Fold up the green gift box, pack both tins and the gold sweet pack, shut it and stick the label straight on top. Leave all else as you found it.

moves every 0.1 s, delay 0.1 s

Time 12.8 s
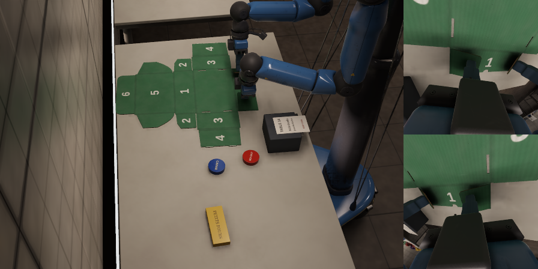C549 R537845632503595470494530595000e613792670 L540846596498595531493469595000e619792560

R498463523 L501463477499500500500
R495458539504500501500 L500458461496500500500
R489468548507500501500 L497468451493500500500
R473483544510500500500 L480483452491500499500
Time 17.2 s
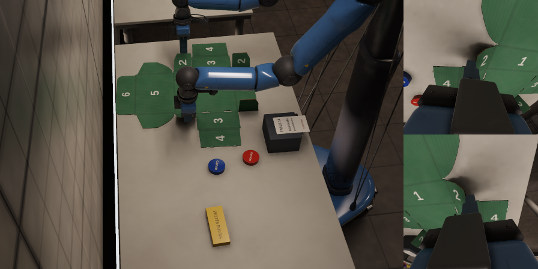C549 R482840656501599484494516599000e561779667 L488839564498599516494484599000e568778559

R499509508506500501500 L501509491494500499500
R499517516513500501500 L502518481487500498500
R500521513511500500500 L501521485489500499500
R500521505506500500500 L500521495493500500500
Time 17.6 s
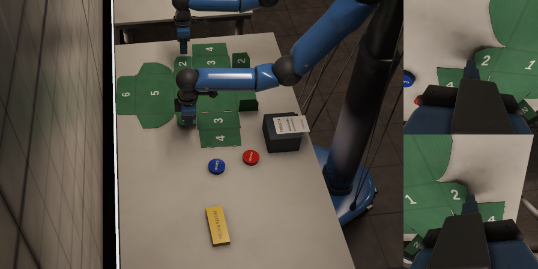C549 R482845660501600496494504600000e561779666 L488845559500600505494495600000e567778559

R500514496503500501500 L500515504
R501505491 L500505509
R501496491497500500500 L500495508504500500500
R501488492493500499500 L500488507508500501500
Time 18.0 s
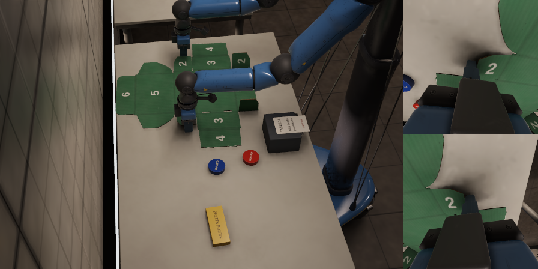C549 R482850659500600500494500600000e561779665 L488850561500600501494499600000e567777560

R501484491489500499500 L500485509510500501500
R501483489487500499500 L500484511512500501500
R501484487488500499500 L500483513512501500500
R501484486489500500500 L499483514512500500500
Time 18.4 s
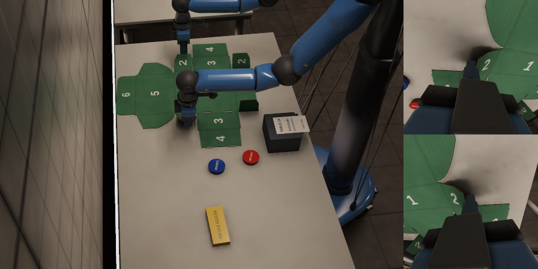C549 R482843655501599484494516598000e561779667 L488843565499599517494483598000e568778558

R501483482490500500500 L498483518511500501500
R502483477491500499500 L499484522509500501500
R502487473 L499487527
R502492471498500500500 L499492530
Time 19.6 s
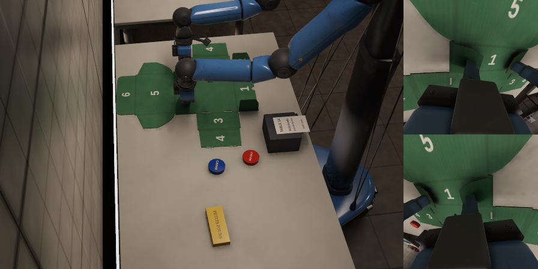C549 R484846627502595470494531595000e561779660 L486846592498595531494469595000e566777566

R500460533502500500500 L504460467498500500500
R502467542505500500500 L509468458495500499500
R507479550508500500500 L514479452492500499500
R513490553510500500500 L519490449490500499500
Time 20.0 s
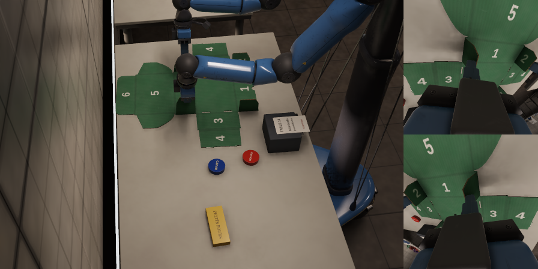C549 R484831643501597474494526596000e563781665 L488831577498597526494474596000e570779560

R520501552511499500500 L527501451490500499500
R526508550510499500500 L533508454490500499500
R530511548510500501500 L536511455490500499500
R531512548510500501500 L537512455490500499500
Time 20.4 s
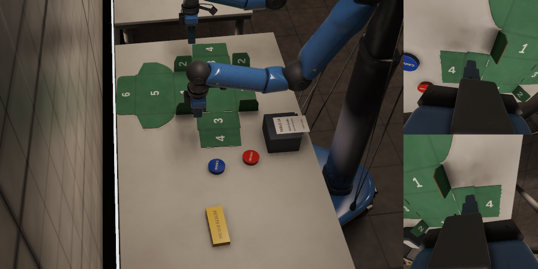C549 R493832665501599489493511599000e574786670 L500832556499599511494488599000e581785557

R530512548510500500500 L536512456491500499500
R527513545509500500500 L533513459491500499500
R518518530506500500500 L522518472493500499500
R509522515503500500500 L511522487
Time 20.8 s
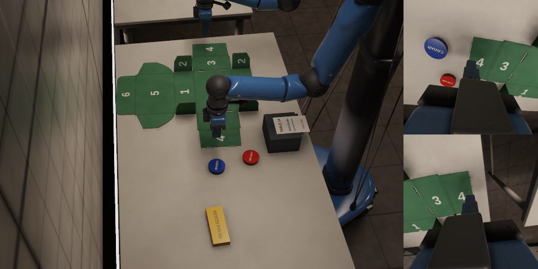C549 R506838685500600502493498600000e585789672 L515838538500600499494501600000e593789556

R503516506 L504516495
hold
hold
hold
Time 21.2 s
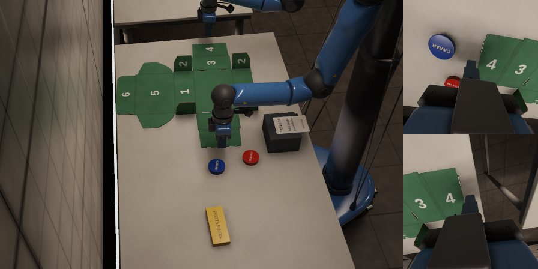C549 R507843687500600503493497600000e586789672 L516843536500600497494503600000e594789556

hold
hold
R501499500 L500499500
L501499500
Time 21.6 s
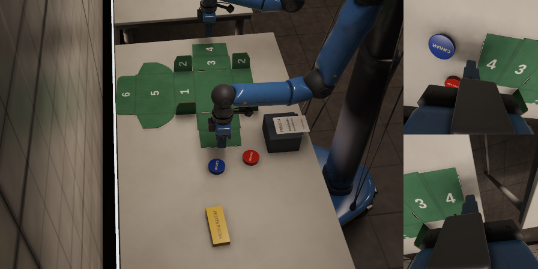C549 R507843687500600503493497600000e586789672 L517843536500600497494503600000e594789556

hold
hold
hold
R501509497 L500509502
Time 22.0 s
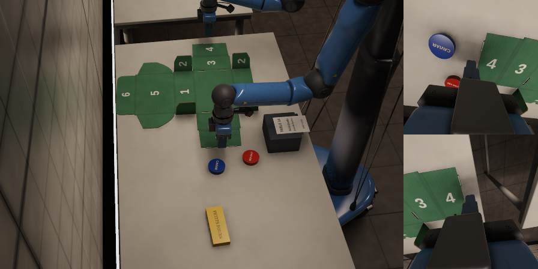C549 R507843687500600503493497600000e586789672 L517843536500600497494503600000e594789556

R501518495501501500500 L499518504499500500500
R500518495 L499518504
R500513496 L499512504
R501507493 L500506507
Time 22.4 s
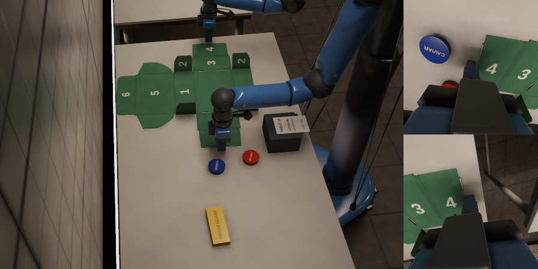C549 R507850685500600504494496600000e587790671 L516850537501600496494504600000e594789556

R501502490 L500502510500500501500
R501500493 L500500507
R501501494
hold
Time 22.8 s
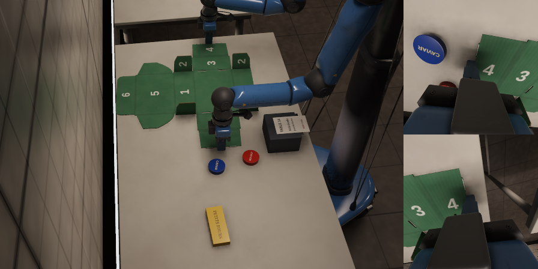C549 R507850684500600506494494600000e587790671 L516850539500600495493505600000e595789557

hold
R501495494496499500500 L500495506503501500500
R501490494495499500500 L500489506504501500500
R501485493493500499500 L500485508507500501500
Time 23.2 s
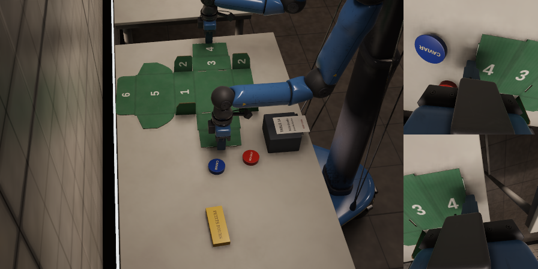C549 R507848683500600504494496600000e587790671 L516848539500600496494504600000e595789557

R501483491490500499500 L500483509511500501500
R501482489487500499500 L499482510514500501500
R501482488485500499500 L499482512515501501500
R501484487486499499500 L499484514514501501500
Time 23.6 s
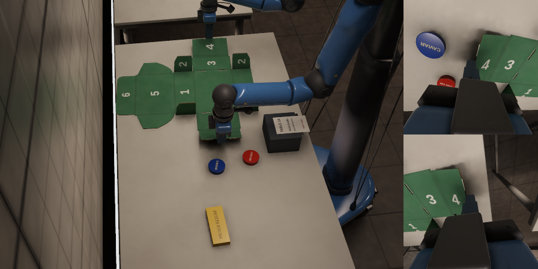C549 R508840681501599488495512599000e585789672 L516840542498599512494488599000e594789555

R501486487488499499500 L499487513512500500500
R500492491492500500500 L500492509507500500500
R500498496 L500497504503500500500
hold
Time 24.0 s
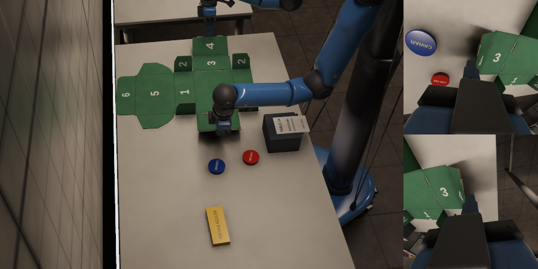C549 R508836677501597478494522597000e585789673 L516836545498597523494477597000e593789554

hold
R500504507504500500500 L501504493496500500500
R500509514509500500500 L501509484491500499500
R500516516512499500500 L502516482488500499500
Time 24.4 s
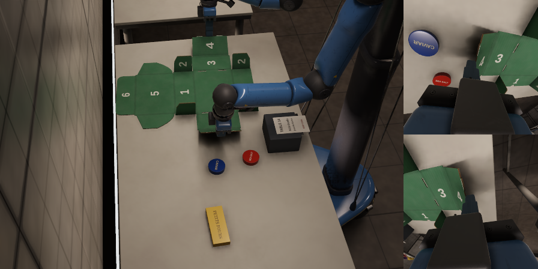C549 R508838680501599484494516599000e585789673 L516838542499599516494484598000e593789554

R499521515514500501500 L502521484486500499500
R499524510511500501500 L502525490489500499500
R500524504507500501500 L500524497493500500500
R501515496 L500515504
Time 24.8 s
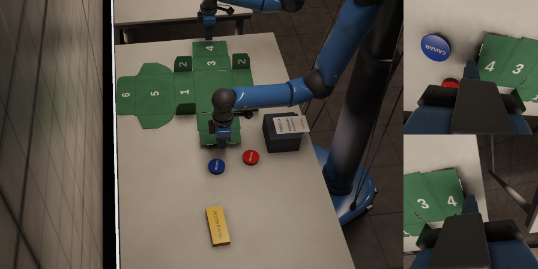C549 R507848685500600500494500600000e586789672 L517848537500600501494499600000e594789556

R501505491 L499505509
R500494491497500500500 L499494509503500501500
R501486492492500499500 L500486508508500501500
R501482490488500499500 L500482510511500501500
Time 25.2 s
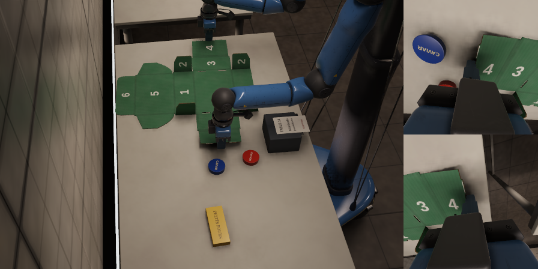C549 R508846682500600496494504600000e586789672 L516846540499600505494495600000e595789556

R501482488487500499500 L499481512513500500500
R501482486487500499500 L499482515513500500500
R501481483488500499500 L499482517512500501500
R501482479489500499500 L499483521511500501500
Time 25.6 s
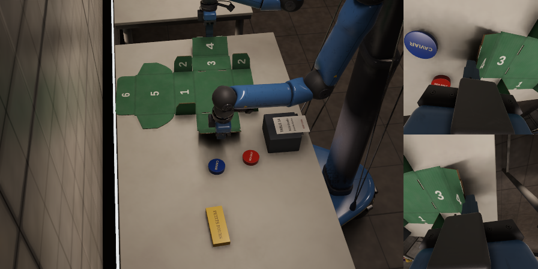C549 R508838676501598478494522597000e585789673 L516838546498598522494478597000e594789554

R502484474491500499500 L498484526509500501500
R502488471495500500500 L498488529506500500500
R502494469498500500500 L498494531
R502501469 L498501532
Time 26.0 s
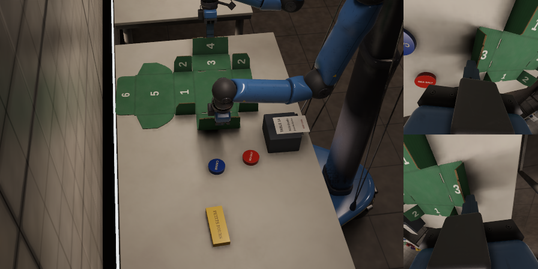C549 R509833664502595470494530595000e586789671 L515833558498595530494470595000e594789556

R502504474 L499504526
R500501501 L501501498500500500500
R498496531500500500500 L502496469499500500500
R497498545502500500500 L502498455497500500500
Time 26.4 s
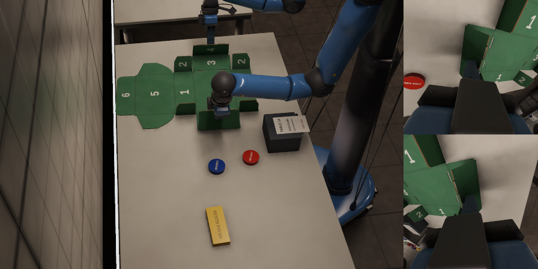C549 R509834664502595470494530595000e586789671 L515834558498595530494470595000e594789556

R497506545504500500500 L503506455496500500500
R498521534 L503521466498500500500
R499533520499500500500 L501533480501500500500
R500533505499500500500 L500533494
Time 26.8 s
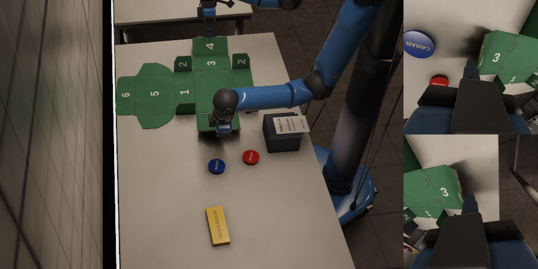C549 R508842679502596472494528596000e584789675 L516842543498596528494472596000e593788553

R500524496501500501500 L500524504499500500500
R501513495 L500513505
hold
hold
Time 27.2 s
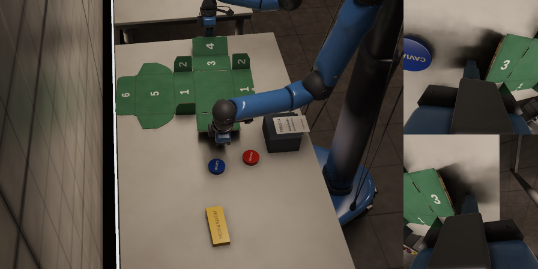C549 R508849678502596473494527596000e584789674 L516849544498596527494473596000e593789553

hold
R500500493501500500500 L500500507499500500500
R501501485502500500500 L499501514498500500500
R501502477503500500500 L499502520497500500500
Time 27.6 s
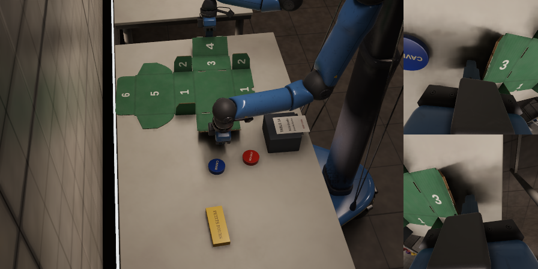C549 R508849674502597474494526596000e585789673 L516849547498597526494474596000e594789554

R501502474505500500500 L499502524495500500500
R501501479511500501500 L499502519489500499500
R501502487517500501500 L499502512484500499500
R501502490517500501500 L499501510483500499500
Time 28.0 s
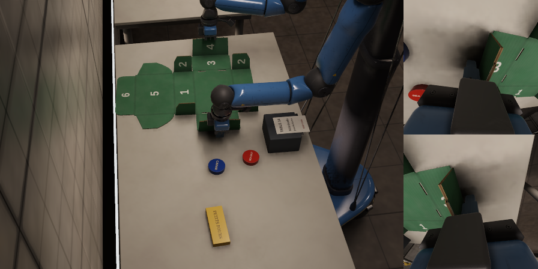C549 R508850666501600491494509599000e588790669 L515850555499599510494490599000e595789558

R500501491514500501500 L499501510486500499500
R500501494508500501500 L499501506492500500500
R500500496 L500501504
hold
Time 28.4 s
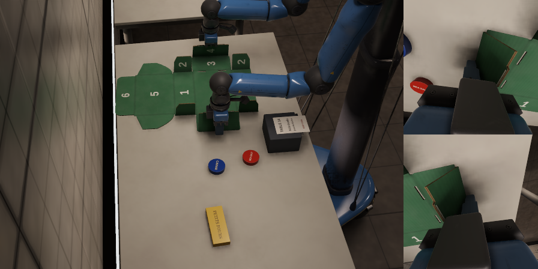C549 R508850664500600505494495600000e588790667 L515850557500600495494505600000e595789561

hold
R500495496497500499500 L500495504503500500500
R501489495496500499500 L500488504504500500500
R501484494494500500500 L500484506506500500500
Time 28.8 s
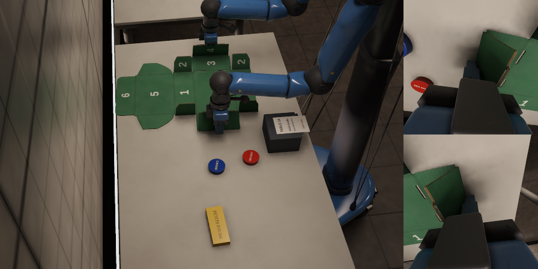C549 R509848664500600503494497600000e588790667 L515848557500600497494503600000e595789560

R501482492491500500500 L500482508509500500500
R501480489488500499500 L500481511512500501500
R500482488488500499500 L499482512512500501500
R500490491492500499500 L499490509508500500500
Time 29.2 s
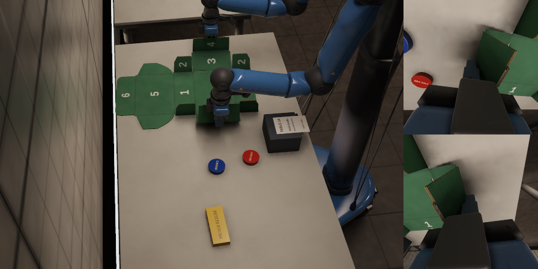C549 R509839660501599490494510599000e588790668 L515839560499599510494490599000e595789559

L500497505504500500500
R500500498
hold
hold
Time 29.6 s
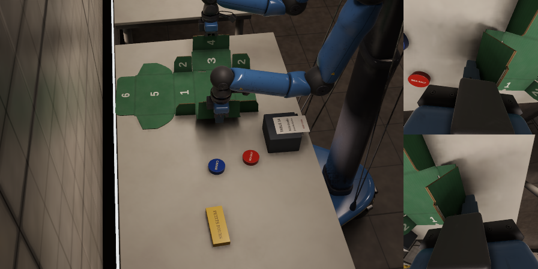C549 R509838660501599488494512599000e587790668 L515838561499599513494487599000e595789559

R500496490493500500500 L499497509506500500500
R501491481489500499500 L499492517511500500500
R501491473491500499500 L498491525510500500500
R501491470495500500500 L497491528506500500500
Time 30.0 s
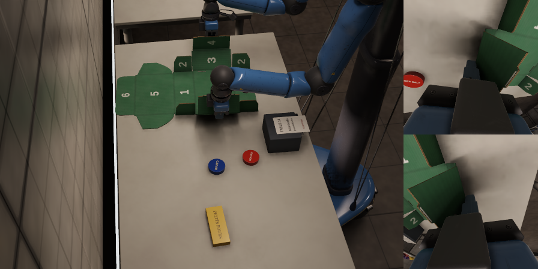C549 R509835653502598478494522597000e587790668 L515835567499597523494477597000e594789559

R501493471497500500500 L497492528
R502496474 L498495527
R502498476 L499498526
R502501479 L499501522
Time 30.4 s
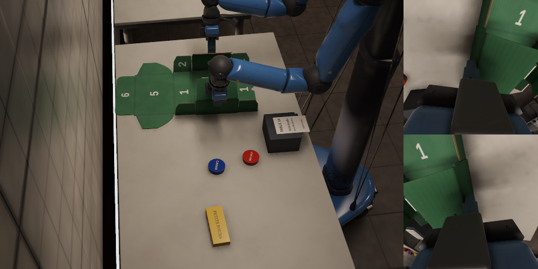C549 R510833641502597476494524597000e587790666 L514833579499597525494475597000e593789562

R501501487 L500502513
R500500495 L500501504
hold
hold
